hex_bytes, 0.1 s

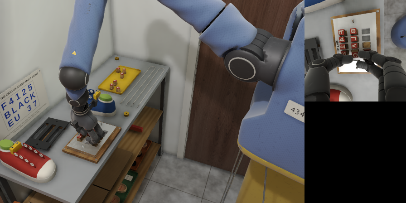R -251 793 802, -3 97 24, 86 15 -49, 9, tips 0 -17 159, 15 16 160, -15 14 160. Base. Camera 1670, 1 60 80, 100 -2 0

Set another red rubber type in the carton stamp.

7F58098117FD7F2802F30800800800800800800800800800800800800
